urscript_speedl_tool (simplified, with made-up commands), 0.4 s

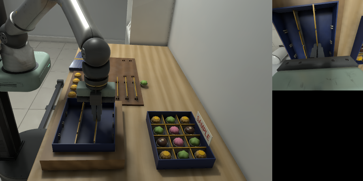R -89 450 550, 0 100 0, 100 0 8, 2. Base. Camera 528, 4 52 85, 100 -8 0

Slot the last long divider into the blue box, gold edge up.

speedl(in_tool([0.000, 0.000, 0.006, 0.00, 0.00, 0.00]), a=5)
rq_move(255)
set_base([0.000, 0.000, 0.000])
